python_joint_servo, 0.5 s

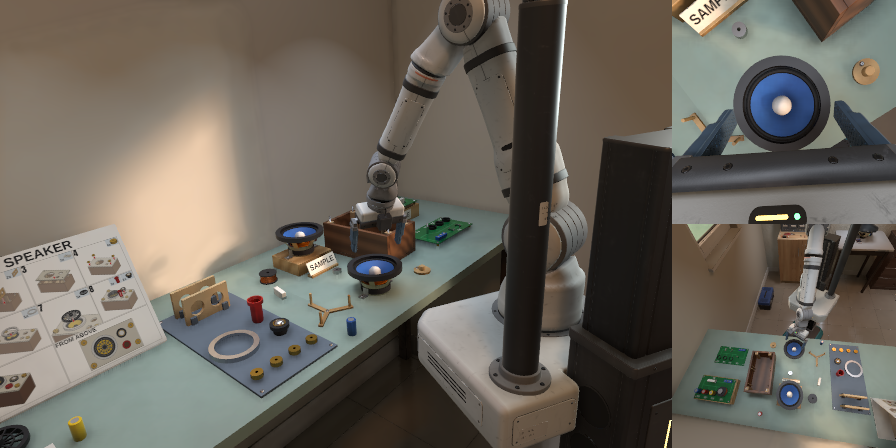R joints -25 16 133 -35 15 -120, 473 155 937, 35 -1 -94, -3 -100 0, 110. Torso joints 501. Base. Camera -571 571 1394, 90 -27 -33, -31 -95 -8
arm.servo_j([-0.435, 0.285, 2.318, -0.615, 0.267, -2.100])
arm.gripper.move(0.110)
torso.move(0.501)
base.move(0.000, 0.000, 0.000)

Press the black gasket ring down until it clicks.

arm.servo_j([-0.438, 0.213, 2.337, -0.517, 0.313, -2.198])
